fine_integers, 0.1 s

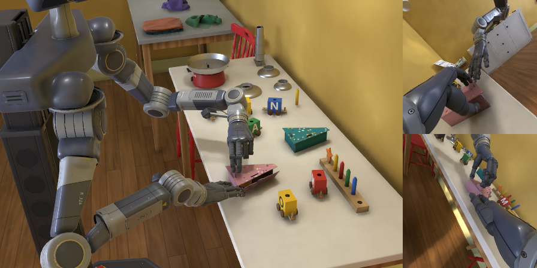R 376 -130 0, 12 12 -99, 67 72 17, 28, tips 56 104 75, 27 144 96, 4 150 106, -17 145 97, -40 123 85. L 456 14 53, -3 -49 -87, 4 87 -49, 54, tips 15 -12 125, 24 -81 125, 6 -81 126, -10 -41 66, -22 -39 60. Base. Camera 355 -1183 876, 0 86 -50, 100 -4 -6
37617,-12988,-24,11186,28541,2450,2805,5576,10367,7468,2681,14351,9649,415,14992,10645,-1733,14520,9724,-3977,12254,8522,45551,1399,5274,-675,-30222,7910,5405,1494,-1220,12456,2350,-8145,12475,614,-8104,12560,-950,-4062,6573,-2157,-3859,5966,0,0,0

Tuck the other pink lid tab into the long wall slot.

37652,-12866,495,11180,28545,2444,2813,5565,10345,7518,2687,14290,9648,415,15317,10217,-1728,14518,9728,-3973,12252,8525,45553,1395,5239,-670,-30234,7883,5304,1503,-1226,12458,2342,-7999,12459,610,-8032,12561,-951,-4066,6583,-2143,-3857,5972,-1,2,-1
